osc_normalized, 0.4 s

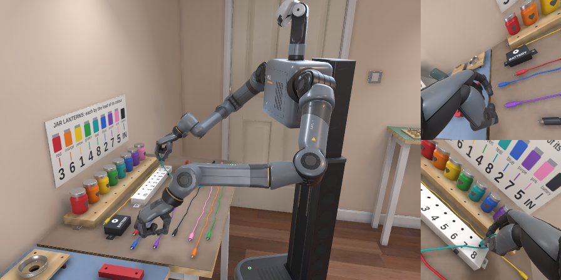R 583 -229 78, 11 1 -99, 97 -20 11, 0, tips 24 44 121, 25 62 123, 6 44 75, -13 40 67. L 630 358 59, 1 0 -100, -100 -2 -1, 8, tips 17 -29 107, 25 -63 109, 6 -44 74, -13 -40 66. Base. Camera 597 1139 617, -17 -93 -31, -98 17 1

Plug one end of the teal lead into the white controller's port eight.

[0.009, -0.009, -0.018, 0.000, 0.000, 0.000, 1.00, 0.000, 0.000, 0.000, 0.000, 0.000, 0.000, 0.000, 0.000, 0.000, 0.000, 0.000, 0.000, 0.000, 0.000, 0.000, 0.000, 0.000, 0.000, 0.84, 0.000, 0.000, 0.000, 0.000, 0.000, 0.000, 0.000, 0.000, 0.000, 0.000, 0.000, 0.000, 0.000, 0.000, 0.000]
